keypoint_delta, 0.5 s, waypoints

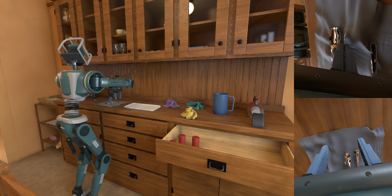R -329 334 1726, 0 100 0, -52 0 -85, 60. L -458 393 1820, -45 75 -49, 51 67 55, 2. Base. Camera 599, -1 20 98, 100 3 0

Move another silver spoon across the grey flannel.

L500503500503503502498497497 B500500500
